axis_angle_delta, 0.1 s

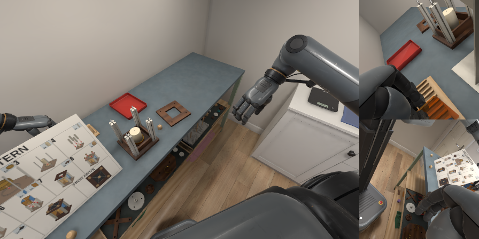R 370 -401 243, -1 0 -100, -17 99 0, 64, tips 17 6 124, 27 87 125, 6 87 125, -16 87 121. L 652 369 113, 0 0 -100, -43 90 0, 0, tips 17 -39 123, 24 -53 125, 6 -52 124, -13 -50 121. Base. Camera 123 -27 643, 61 -23 -76, -35 -94 0

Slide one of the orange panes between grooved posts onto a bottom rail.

right position: 0.0 0.0 0.0; gripper: 6.4; thumb: 0.0 -0.1 0.0; index: 0.0 0.0 0.0; middle: 0.0 0.0 0.0; ring: 0.0 0.0 0.0
left position: 0.0 0.1 0.2; rotation: 0.41 0.90 0.16 0.1; thumb: 0.4 -2.8 -1.3; index: -0.2 1.9 -0.9; middle: 0.0 0.6 -0.3; ring: 0.0 0.5 -0.2
base: 0.0 0.0 0.0
